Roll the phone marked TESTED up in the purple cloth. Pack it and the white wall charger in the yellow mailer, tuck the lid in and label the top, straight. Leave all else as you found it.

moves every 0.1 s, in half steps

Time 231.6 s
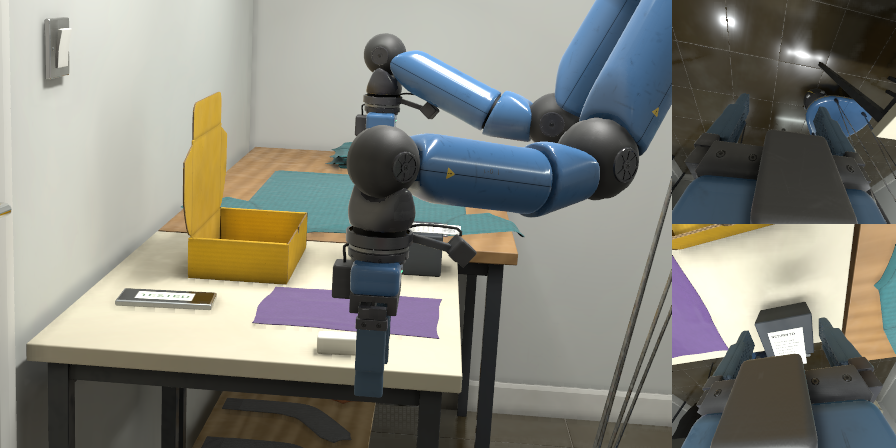C512 R524585748500600500510500599094e596549725 L514598534500600500510500599094e580543579

hold
B502499500
B506498500
B512496500
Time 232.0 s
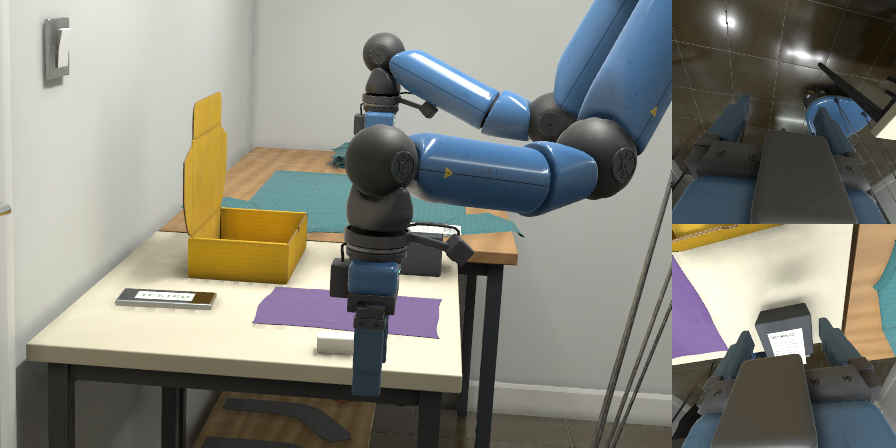C512 R522584749500600500510500599094e595549726 L513598534500600500510500599094e579543580

B517493500
B522491501
B527490501
B530489500
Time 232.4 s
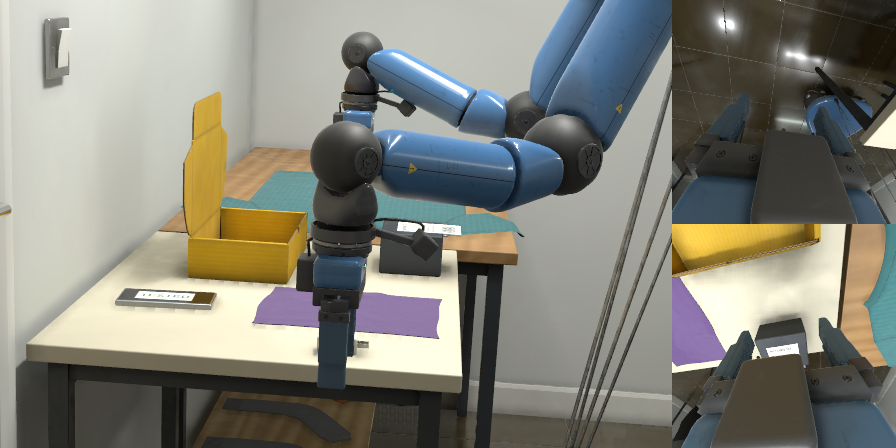C512 R512585754500600500510500599094e586549730 L503598540500600500510500599094e570543584

B532487500
L500500500 B532487501
B533488501
B531488501
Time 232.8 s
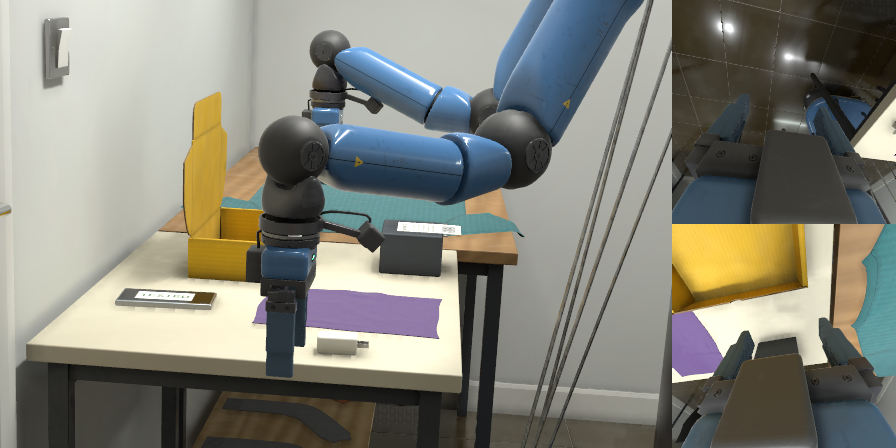C512 R498585761500600500510500600094e572549737 L489598547500600500510500599094e556543591

B529489500
B526490500
B523491500
B518493501
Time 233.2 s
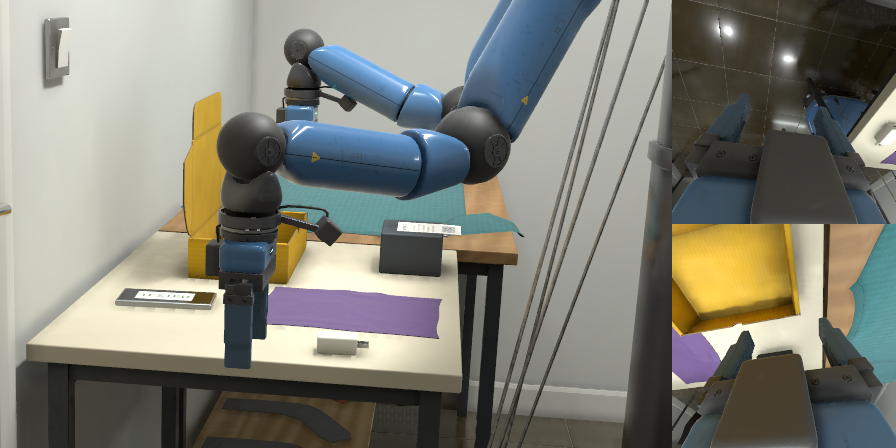C512 R486585766500600500510500600094e561549743 L478598552500600500510500600094e545543597

B513495501
B507497500
hold
hold
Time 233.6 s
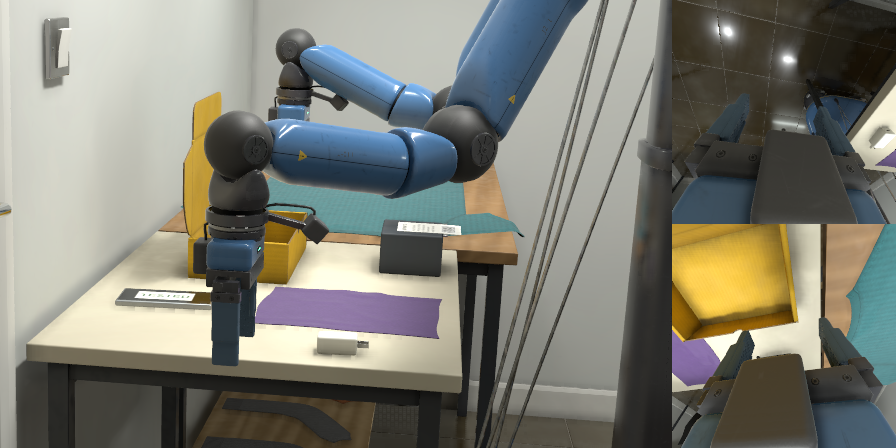C512 R484585767500600500510500600094e557549745 L476598553500600500510500600094e542543599

hold
R502498500
hold
hold
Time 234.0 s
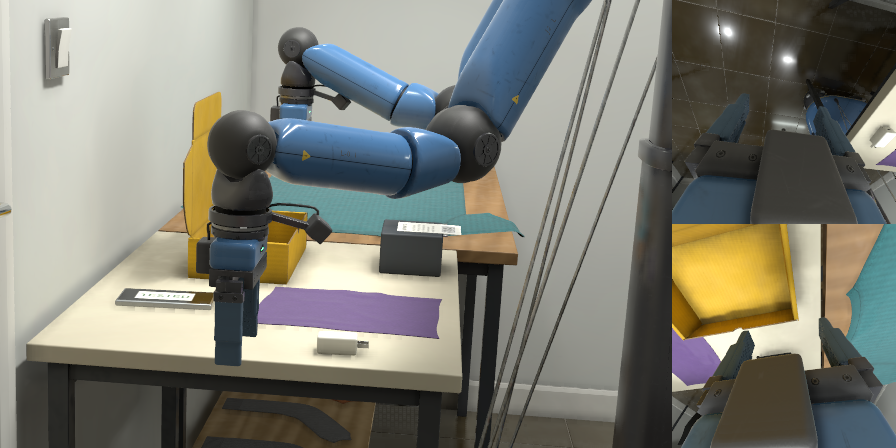C512 R484585767500600500510500600094e557549744 L476598553500600500510500600094e542543599

R505502493501500504500 L493500520500500502500
R514502485501500506494 L490500543501500504500
R517504481500500508500 L483502570501498506500
R518504478500500510488 L475504594500498510500
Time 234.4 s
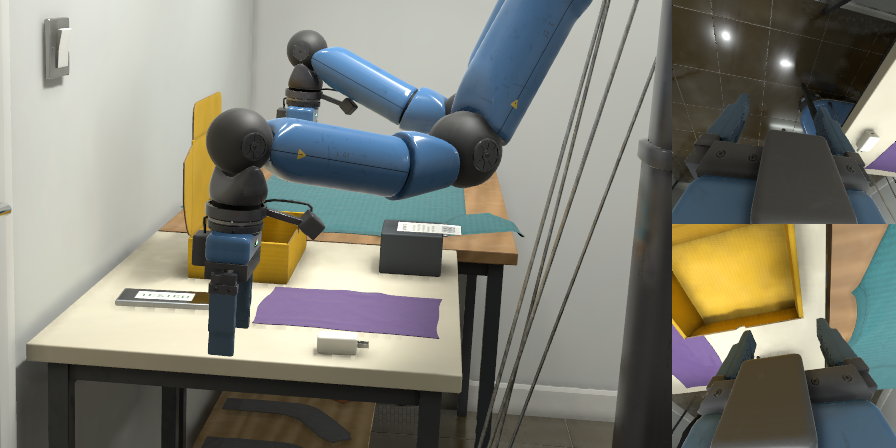C512 R487585764495600500510500600083e562551743 L473599565496600500509500600094e543545603

R525506473503500514500 L469504608500498512500
R530510464501500518493 L468504612500498510500
R533512459502500520500 L467504614502498510500
R535510457502500520493 L467504614502498512500
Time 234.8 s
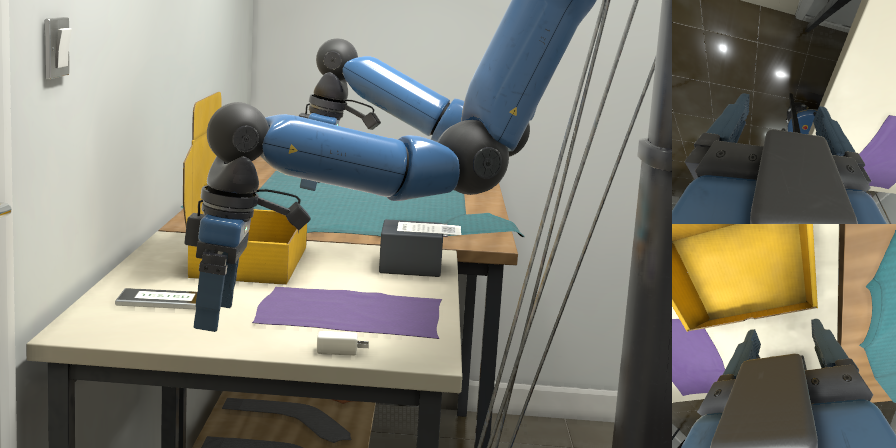C512 R494588756481598502510500600069e576555738 L465600590488599500507501600094e547549614

R538510454502500520500 L468504612502498512500
R540510452502500522492 L468504614502500512500
R538510454502500522500 L468504614502500512500
R538510454502500522493 L468504614502498512500
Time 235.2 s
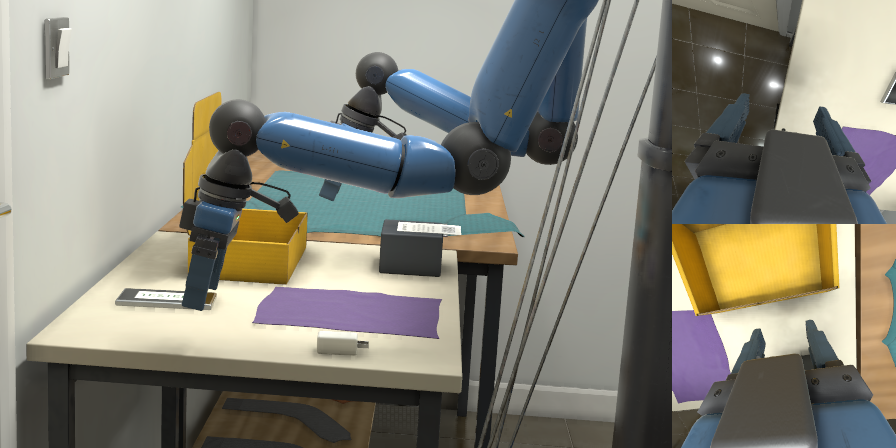C512 R501590746467594504510500600060e596557733 L459601612480598501507501600094e549551622

R538510454502500522500 L467504614502498512500
R538510452500500522493 L466504612500498512500
R538510454500500522500 L466502612500498512500
R537510456502498520494 L468504614502498512500
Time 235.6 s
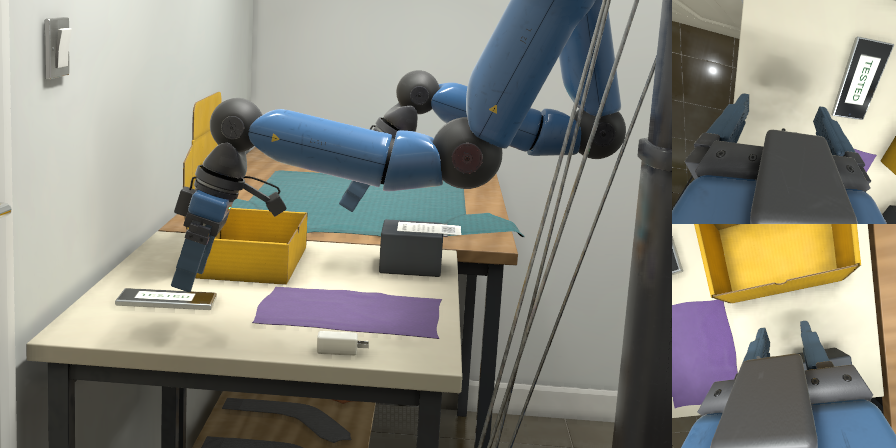C512 R511592735450587505510500599040e617554734 L451602640471596500504501600094e548550630

R535508459502498520500 L468504614502498512500
R533508461501500518497 L468502612502500512500
R527506469501500514500 L467502608502500512500
R520504476500500512497 L470502601502498510500
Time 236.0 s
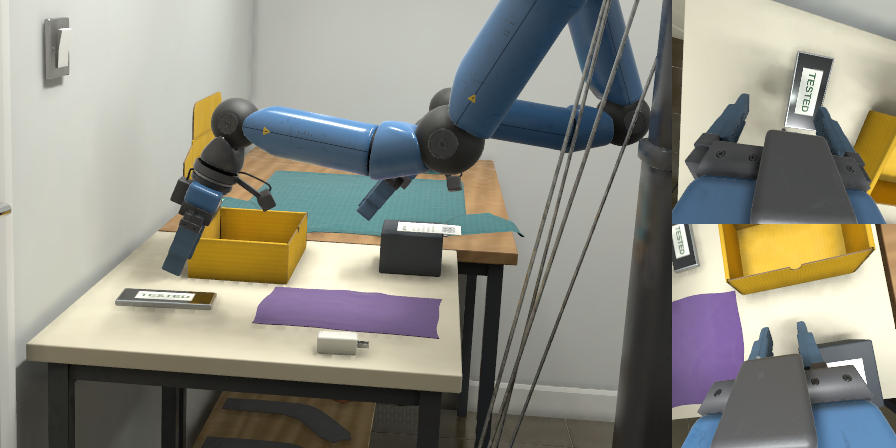C512 R517593727440580506510500600034e629549742 L444603665463593501503500600094e542547638

R515504481500500510500 L478502579501498508500
R513504483501500506500 L485502552501500506500
R508502490501500504500 L494500522
R503500495 L499498504
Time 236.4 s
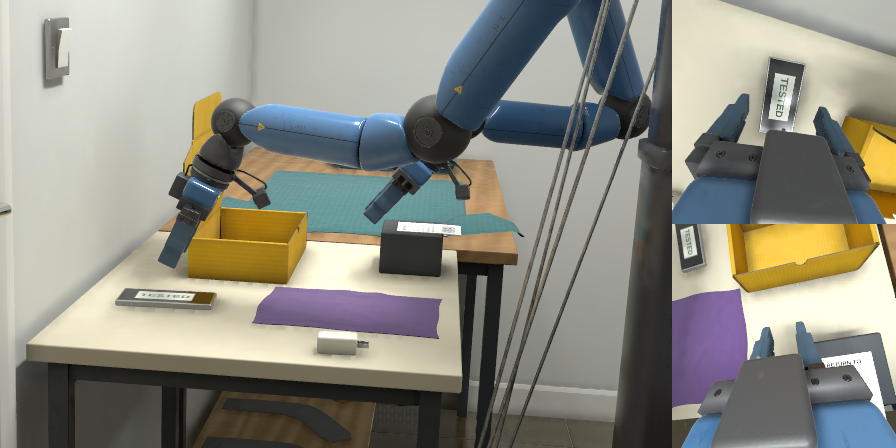C512 R519594725436577506510500599034e632547748 L441603675460591501503500600094e539544644

hold
hold
L500500500
hold
L498512500
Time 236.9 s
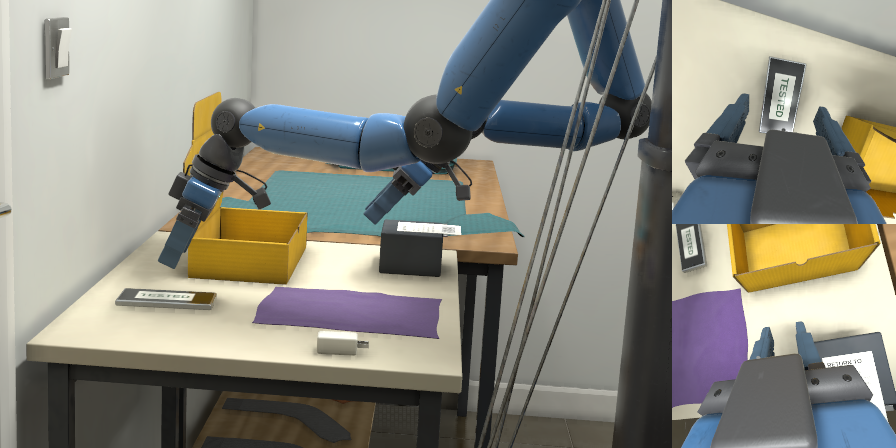C512 R520594724436577506510500600034e632546749 L441603675460591501503500600094e539544644

L494532499
L489550498
L486562499
L488556500
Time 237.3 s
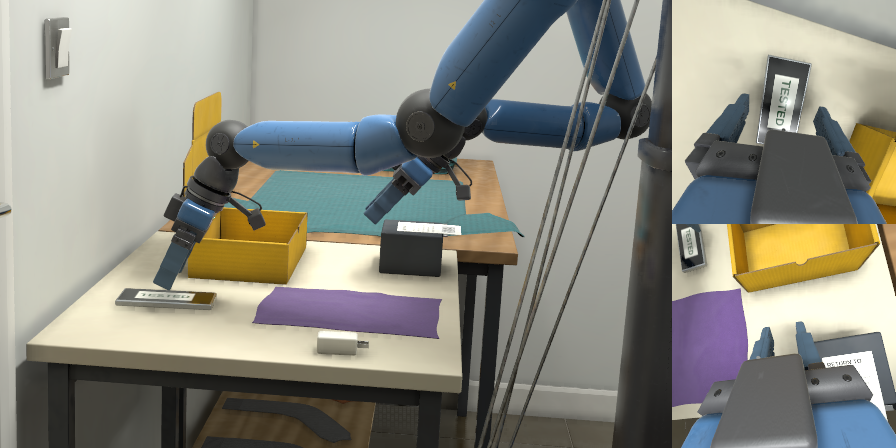C512 R520594724436577506510500600034e632546749 L439611674460592501503500600094e535542645

L492542501
R500500500 L496524501
hold
L500500500
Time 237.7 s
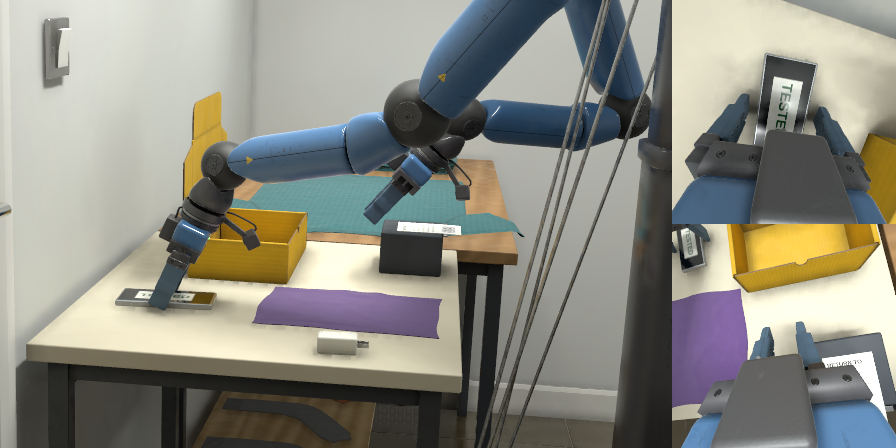C512 R519594724436577506510500600034e632546749 L437619674460591501503500600094e531539646

L500500500500500500468
hold
hold
hold
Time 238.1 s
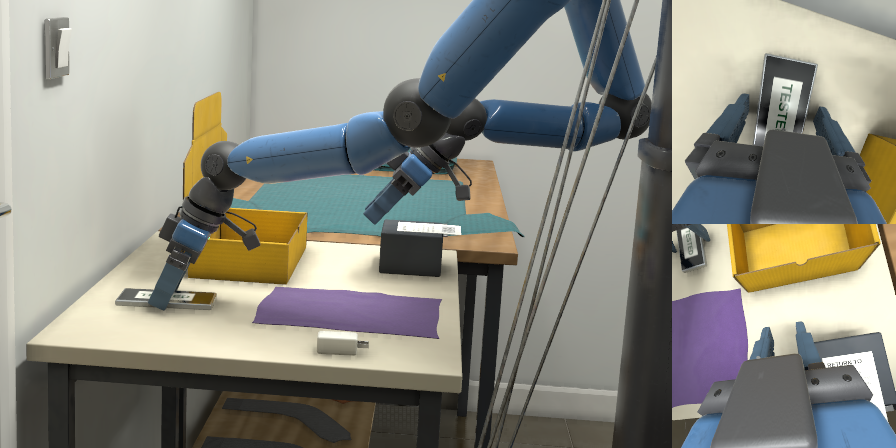C512 R519594724436577506510500600034e632546749 L437620674460591501503500600091e531539646

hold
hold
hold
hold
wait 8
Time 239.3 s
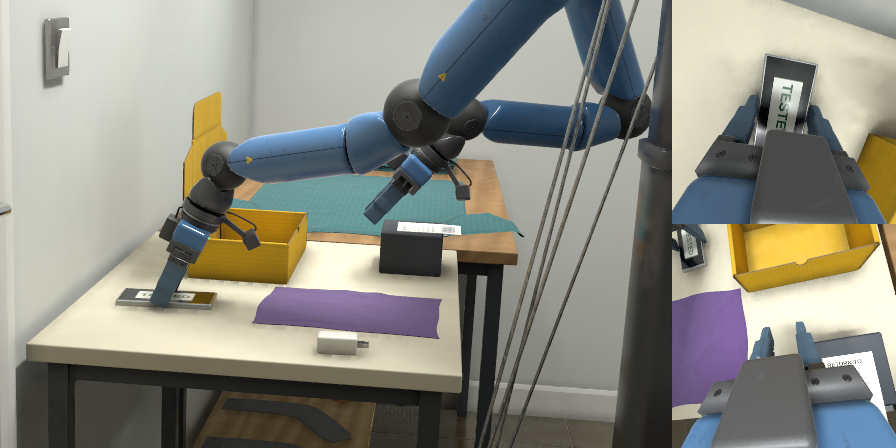C512 R519594724436577506510500600034e632546749 L437620674460591501503500600072e531539646

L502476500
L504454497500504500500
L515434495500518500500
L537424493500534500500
